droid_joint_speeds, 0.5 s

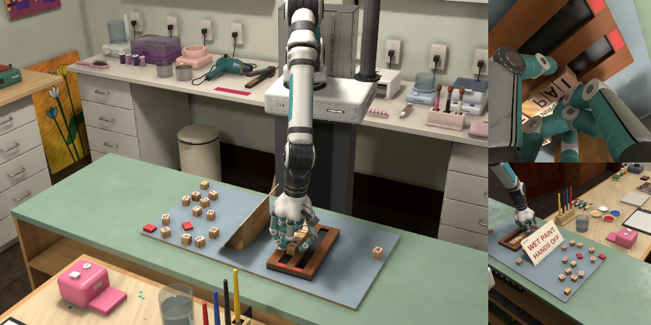R joints -15 47 96 -10 32 120, 629 127 47, 11 -7 -99, -13 -99 5, 29, tips 0 -36 145, -14 4 119, 9 12 147, -10 13 147, 20 7 92. Torso joints 723. Base. Camera 1795 496 927, -82 -34 -46, -37 93 -4

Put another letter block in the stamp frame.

[0.01, -0.05, 0.01, 0.04, 0.04, 0.00, 0.81, 0.000, -0.005, 0.003, 0.000, 0.000, 0.000, 0.000, 0.000, 0.000, 0.000, 0.000, 0.000, 0.000, 0.000, 0.000, 0.000, 0.000, 0.000, 0.000]
